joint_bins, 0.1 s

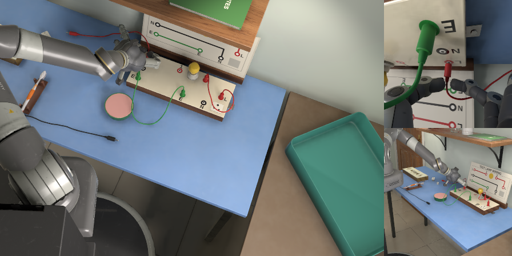R joints -40 75 -59 122 152 40 162, 648 -221 77, 63 -46 -63, 56 82 -5, 8, tips 0 -17 158, 30 122 159, 0 14 160, -30 125 157. Torso joints 764. Base. Camera -256 -244 1410, 42 -9 -90, 1 -99 11

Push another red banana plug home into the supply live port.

128 128 128 128 128 128 128 0 128 129 128 128 128 128 128 126 128 128 128 128 128 128 128 128
